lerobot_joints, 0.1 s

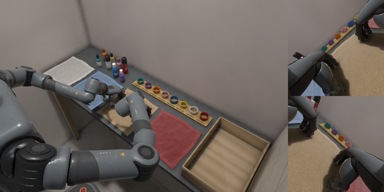R joints 58 42 -71 91 -144 57 -120, 573 -18 18, 3 -1 -100, 98 22 2, 60, tips 17 8 124, 27 84 125, 6 85 124, -16 85 121. L joints 28 52 -59 113 13 -67 73, 549 151 21, 2 1 -100, -100 -4 -2, 59, tips 17 -9 124, 27 -85 125, 6 -85 125, -16 -85 121. Torso joints 667. Base. Camera 146 -606 933, 43 54 -72, 75 -66 -4
{"right_j1.pos": 58.2, "right_j2.pos": 41.6, "right_j3.pos": -71.1, "right_j4.pos": 90.8, "right_j5.pos": -143.7, "right_j6.pos": 56.6, "right_j7.pos": -119.8, "right_grip.pos": 62, "right_thumb_x.pos": 17.0, "right_thumb_y.pos": 8.4, "right_thumb_z.pos": 123.7, "right_index_x.pos": 27.0, "right_index_y.pos": 84.3, "right_index_z.pos": 124.7, "right_middle_x.pos": 5.6, "right_middle_y.pos": 84.8, "right_middle_z.pos": 124.5, "right_ring_x.pos": -16.0, "right_ring_y.pos": 85.4, "right_ring_z.pos": 121.1, "left_j1.pos": 27.6, "left_j2.pos": 51.8, "left_j3.pos": -58.7, "left_j4.pos": 112.8, "left_j5.pos": 12.6, "left_j6.pos": -66.7, "left_j7.pos": 73.5, "left_grip.pos": 62, "left_thumb_x.pos": 17.0, "left_thumb_y.pos": -9.0, "left_thumb_z.pos": 123.8, "left_index_x.pos": 27.0, "left_index_y.pos": -84.9, "left_index_z.pos": 124.9, "left_middle_x.pos": 5.6, "left_middle_y.pos": -84.8, "left_middle_z.pos": 124.6, "left_ring_x.pos": -16.0, "left_ring_y.pos": -85.1, "left_ring_z.pos": 121.1, "t1.pos": 666.7, "forward.pos": 0.0, "left.pos": 0.0, "turn_left.pos": 0.0}

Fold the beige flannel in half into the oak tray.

{"right_j1.pos": 58.0, "right_j2.pos": 41.4, "right_j3.pos": -71.3, "right_j4.pos": 90.4, "right_j5.pos": -144.1, "right_j6.pos": 56.3, "right_j7.pos": -119.7, "right_grip.pos": 62, "right_thumb_x.pos": 17.1, "right_thumb_y.pos": 8.3, "right_thumb_z.pos": 123.7, "right_index_x.pos": 26.8, "right_index_y.pos": 84.9, "right_index_z.pos": 124.7, "right_middle_x.pos": 5.6, "right_middle_y.pos": 84.7, "right_middle_z.pos": 124.6, "right_ring_x.pos": -15.9, "right_ring_y.pos": 85.7, "right_ring_z.pos": 121.2, "left_j1.pos": 27.5, "left_j2.pos": 51.5, "left_j3.pos": -58.9, "left_j4.pos": 112.1, "left_j5.pos": 12.2, "left_j6.pos": -66.2, "left_j7.pos": 73.5, "left_grip.pos": 62, "left_thumb_x.pos": 17.0, "left_thumb_y.pos": -8.6, "left_thumb_z.pos": 123.8, "left_index_x.pos": 26.9, "left_index_y.pos": -85.1, "left_index_z.pos": 124.8, "left_middle_x.pos": 5.6, "left_middle_y.pos": -85.5, "left_middle_z.pos": 124.6, "left_ring_x.pos": -16.4, "left_ring_y.pos": -84.9, "left_ring_z.pos": 121.1, "t1.pos": 666.5, "forward.pos": 0.0, "left.pos": 0.0, "turn_left.pos": 0.0}
